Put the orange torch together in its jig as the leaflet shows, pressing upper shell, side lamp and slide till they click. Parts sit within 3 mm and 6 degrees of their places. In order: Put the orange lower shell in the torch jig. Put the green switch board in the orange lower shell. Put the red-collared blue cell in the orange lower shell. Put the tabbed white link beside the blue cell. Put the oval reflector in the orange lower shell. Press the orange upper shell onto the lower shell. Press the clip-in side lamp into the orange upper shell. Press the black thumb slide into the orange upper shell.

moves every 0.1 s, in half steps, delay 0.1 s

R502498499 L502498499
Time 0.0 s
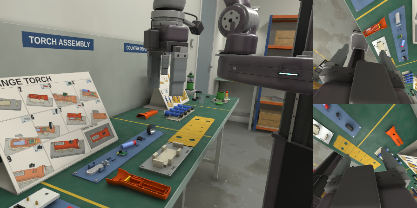C513 R504523509500600499456501590094e535412479 L505521373499600499456500590094e556416367

B499498496
B497494485
B494488469
R505500504 B492483455
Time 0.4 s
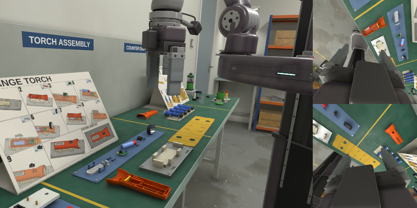C513 R506523513500600500458500591094e536412481 L504521377500600500459500591094e555416369

B489478443
B487474434
B486472429
B485472428
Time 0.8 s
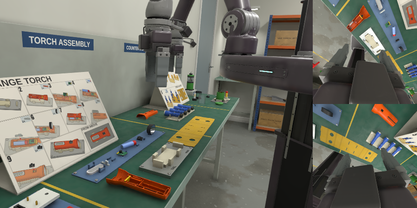C513 R526523540500600499475501597094e549412501 L500521407500600500475500597094e549416387

B485473429
B487475434
L504498495 B489479443
B491483455
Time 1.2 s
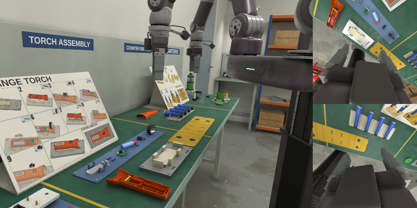C513 R558523567500600499497501600094e574411526 L503521443499600499497501600094e546416416

B494488469
B498494485
hold
hold
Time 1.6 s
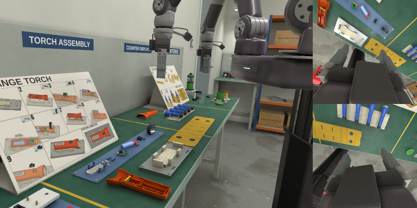C513 R568523573500600499503501600094e581411531 L505520452499600499503501600094e547416423

hold
hold
hold
hold
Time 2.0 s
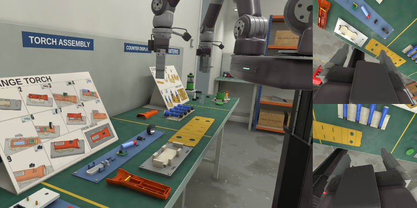C513 R567523572500600499503501600094e580412531 L505521452499600500503500600094e547416423

hold
hold
R484492477500504500500 L498506469500504500468
R467488454500510500500 L495514438500510500500
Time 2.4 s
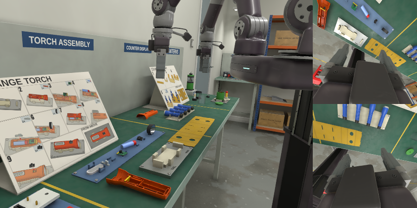C513 R567523572500600499503501600094e580412531 L505521451499600500504500600094e547416423

R453484433500514500500 L491522411500514500500
R442482418501518502500 L486528395500516500500
R437480414501518502500 L487528388500516500500
R436480415500518500500 L488528390500516500500
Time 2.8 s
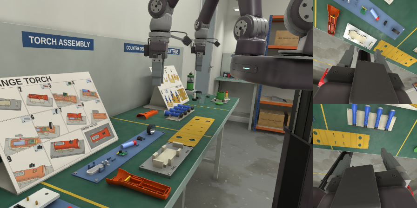C513 R556520558500600500514500599094e576408523 L502526432500600500514500599062e543416415

R436480415498518501500 L488528390500516500500
R437480416498518501500 L488528390498518501500
R437480414499520503500 L490530389498518501500
R439480413499520503500 L488530390498518501500
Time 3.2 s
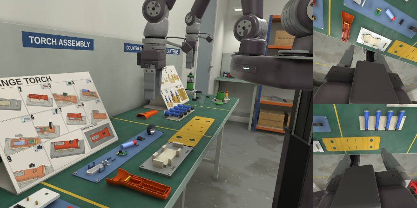C513 R540516538501600501529499596094e571403509 L498533406500600501528499596062e537419400

R437480414498518501500 L487528388498516501500
R438482415497518502500 L490528393498516501500
R452494435498514504500 L490530418498512501500
R469506458499510503500 L494530446498508501500
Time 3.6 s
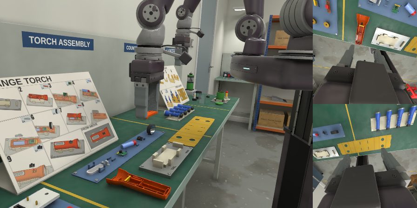C513 R529513522501600501540499592094e568402502 L496539387500600501538499593062e533422390

R486508480498504501500 L499518473
R497502495 L501504493498502501500
hold
hold
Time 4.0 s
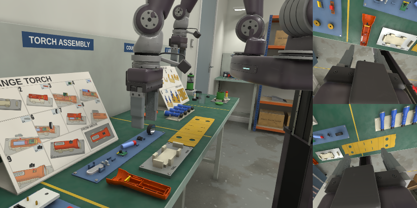C513 R526514519500600501543499590094e566403500 L495542382500600500540500592062e531426385

R502498499
hold
hold
R502496499
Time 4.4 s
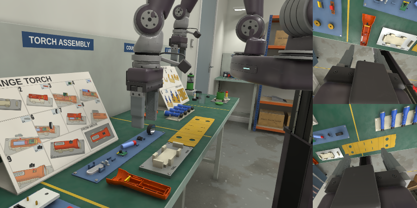C513 R526514519500600500543500590094e566403500 L495542382500600500540500592062e531426385

hold
hold
hold
R502502499 L502502499
R502512499e498514501 L502512499e497514499
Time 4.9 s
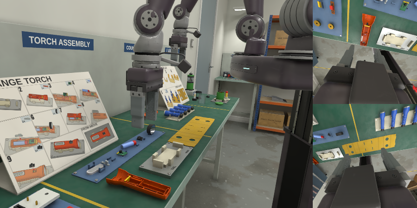C513 R526514519500600500543500590094e566403500 L495542382500600500540500592062e531426385

R502526499e500528500 L503526501e498528501
R503538501e498538501 L503538501e498540501
R503548501e491544505 L502548499e495548498
R503548501e493542504 L502546499e495546498
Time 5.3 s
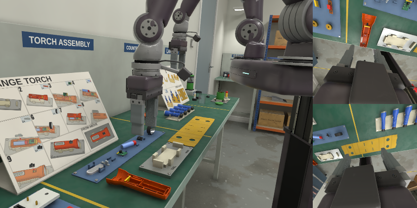C513 R526519518500600500543500590094e566408501 L495548382500600500540500592062e531431385

R502538499e498540501 L502536499e498538501
R502534499e502536499 L503534501e500536500
R503534498e502538499 L504534500e500538500
R503536498e500538500 L503536501e500540500
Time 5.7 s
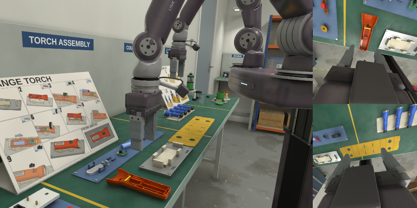C513 R526529519500600500543500590094e565416501 L495557382500600500540500592062e530440385

R502536499e498538501 L502538499e500540500
R503534501e500538500 L502534499e500538500
R503536501e500538500 L500534500e500538500
R503536501e500538500 L502534499e500538500
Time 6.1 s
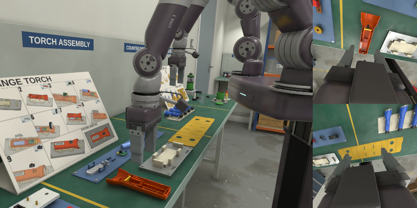C513 R526537518500600500543500590094e565425501 L495565382500600500540500592062e530448385

R502536499e498538501 L502536499e498540501
R502534499e500536500 L502534499e500536500
R502524499e505532497 L503526501e503530501
R502510499e509520495 Le505518502
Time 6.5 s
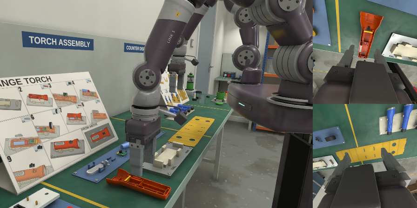C513 R526545518500600500543500590094e565433501 L495573382500600500540500592062e530456385

hold
L502498499
hold
hold
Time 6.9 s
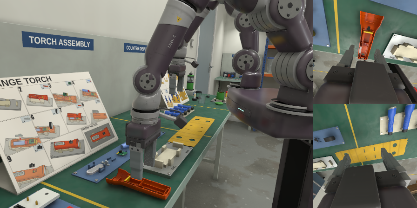C513 R526546518500600500543500590094e566435500 L495574382500600500540500592062e531458385

L505516502
R503500501 L508532502
L507542501
L504542500
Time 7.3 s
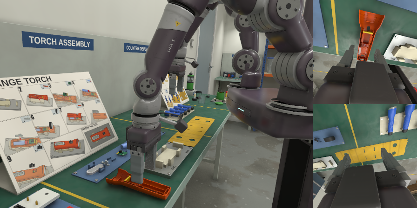C513 R526546518500600500543500590094e566435500 L495578382500600500540500592062e530460385

L504534500
L502522499500500500500
L502510499
hold
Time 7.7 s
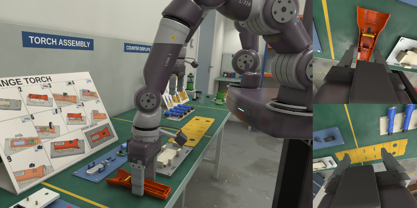C513 R526546518500600500543500590094e566435500 L496586382500600500540500592062e526466385

hold
L500498500500500500476
hold
hold
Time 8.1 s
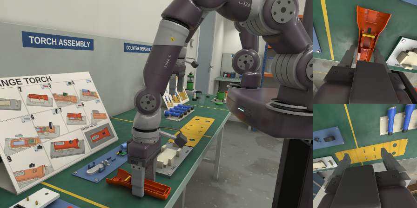C513 R526546518500600500543500590094e566435500 L496586382500600500540500592044e526466385

hold
hold
L503498501500500500496
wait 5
L503498498
hold
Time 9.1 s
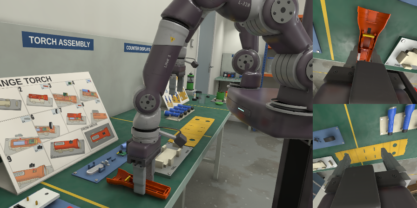C513 R526546518500600500543500590094e566435500 L496586382500600500540500592041e526466385

hold
hold
L501468502
L503438505500506500500
L512436525500528500500
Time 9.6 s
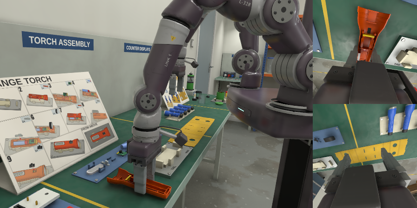C513 R526546518500600500543500590094e566435500 L496582382500600500541500591041e529461385

L520454548499552498500
L528474565498572497500
L530490573498582497500
L530496577499584498500
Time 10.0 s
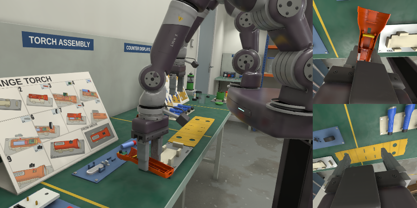C513 R526546518500600500543500590094e566435500 L500574391501600498568500573041e533456392

L531496579500586500500
L533496575499586498500
L533498575499586498500
L529498576500584500500
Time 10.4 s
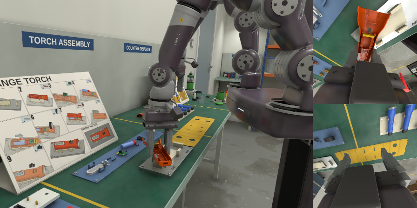C513 R526546519500600500543500590094e566435500 L506573407500600496598500518041e536454403

L526500570500580500500
L522506552500560500500
L514512533502536499500
L509510516502516499500
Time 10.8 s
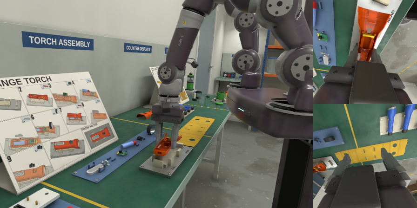C513 R526546519500600500543500590094e566435500 L511573421498600495593500464041e540453413

hold
hold
L502498499500500500500
hold
L502502499
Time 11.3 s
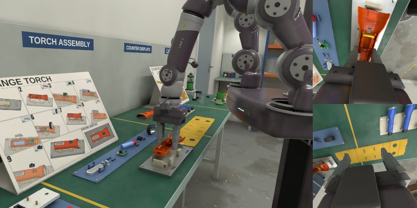C513 R526546519500600500543500590094e566435500 L512575424498600495590500457041e539454415

L502510499
L503518501501500502500
L504518502
L505514502
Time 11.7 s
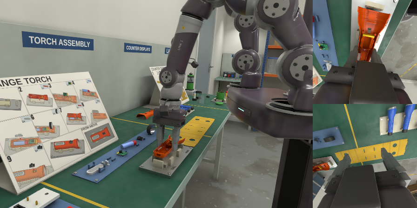C513 R526546519500600500543500590094e566435500 L512577424498600495590500457041e538456415

L503514501
L502516499
L502510499
hold
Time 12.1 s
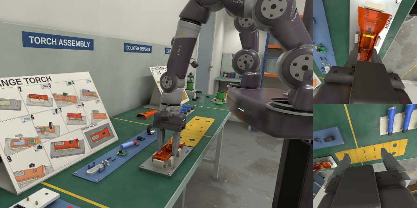C513 R526546519500600500543500590094e566435500 L513581424498600496590500457041e537459416

hold
L502500499500500500515
hold
hold
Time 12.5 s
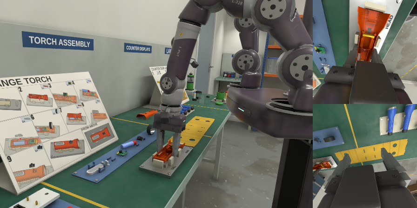C513 R526546519500600500543500590094e566435500 L513581424498600496590500457056e537459417

hold
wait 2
L495476498500498500500
L485456502500490500500
L466464505500462500500
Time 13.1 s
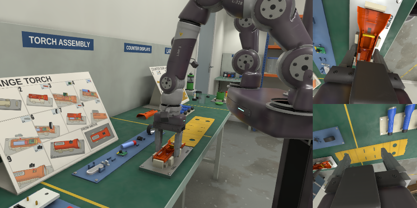C513 R526546519500600500543500590094e566435500 L512580424498600495590500457056e537458416

L448484509502434499468
L433496512502422499500
L429500513503420501500
L427498514503420501500
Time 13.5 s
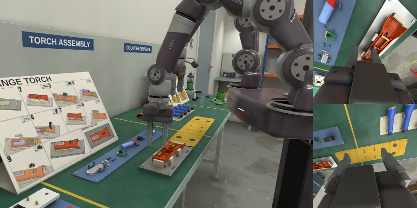C513 R526546519500600500543500590094e566435500 L502575426500600496600500497024e535458415

L428498515503420501500
L427498514501420502500
L427500514502418503500
L429500513502420503500
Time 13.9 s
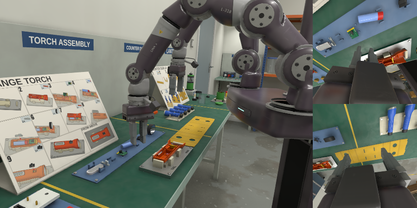C513 R526546519500600500543500590094e566435500 L486575430502600498584499554024e528466415

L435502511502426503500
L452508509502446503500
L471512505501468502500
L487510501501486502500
